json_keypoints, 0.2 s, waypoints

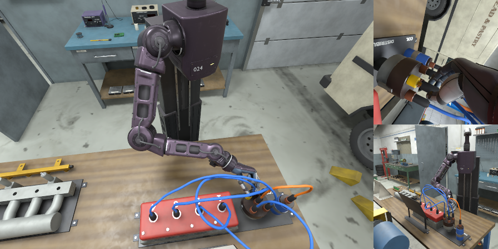R 520 -27 169, 88 -15 -44, 16 99 -3, 12, tips 11 24 105, 20 48 106, 5 49 104, -8 36 47, -18 35 42. Base. Camera 585 -334 803, -56 31 -77, 49 87 -1
{"arm": {"points": [414.2, -8.7, 221.8, 517.7, -43.0, 169.2, 522.8, -11.4, 168.3], "thumb": [11.4, 23.8, 104.8], "index": [20.4, 48.1, 105.7], "middle": [5.2, 48.7, 103.8], "ring": [-8.5, 35.9, 46.7], "little": [-18.2, 34.8, 42.5]}, "base": [0.0, 0.0, 0.000]}

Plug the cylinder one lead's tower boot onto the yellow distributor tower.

{"arm": {"points": [413.6, -12.3, 213.9, 518.4, -39.8, 161.4, 521.5, -20.0, 161.2], "thumb": [19.9, 69.3, 75.4], "index": [14.9, 23.5, 91.7], "middle": [3.6, 28.1, 90.3], "ring": [-8.9, 35.4, 47.1], "little": [-17.8, 34.3, 42.9]}}
